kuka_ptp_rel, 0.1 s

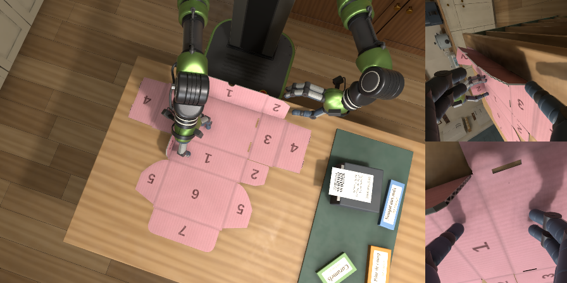R joints -18 15 83 -14 -60 -143, 606 -49 24, 1 17 -99, -98 21 2, 85, tips 0 -52 145, 12 51 147, -12 51 147. L joints 24 -9 109 25 -95 -114, 424 194 73, 12 -87 -48, 23 50 -84, 77, tips 0 48 146, 12 -46 147, -12 -47 147. Torso joints 731. Base. Camera 767 58 933, -18 -6 -98, -31 95 0

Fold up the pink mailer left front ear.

R: PTP_REL {A1 -0.02, A2 0.24, A3 -1.42, A4 -0.19, A5 1.08, A6 0.36}
R: GRIP(85.8)
L: PTP_REL {A1 -0.05, A2 0.17, A3 -0.22, A4 -0.02, A5 0.02, A6 0.05}
L: GRIP(80.1)
